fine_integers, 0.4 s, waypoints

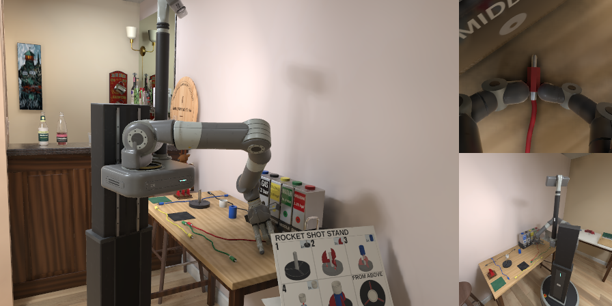R 240 538 7, 38 18 -90, 59 -80 9, 9, tips 0 -19 157, 30 120 161, 0 13 159, -30 123 158. Base. Camera 1119 -687 622, -68 72 -15, 72 69 5
23970,53764,653,-28585,-9619,-6700,882,0,-1937,15698,3034,12036,16092,0,1275,15904,-3034,12313,15846,0,0,0

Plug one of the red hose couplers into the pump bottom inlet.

23740,53527,3367,-28128,-10017,-7417,0,0,-746,15035,3034,10810,17040,0,-774,14720,-3034,11070,16826,13,-1,-1
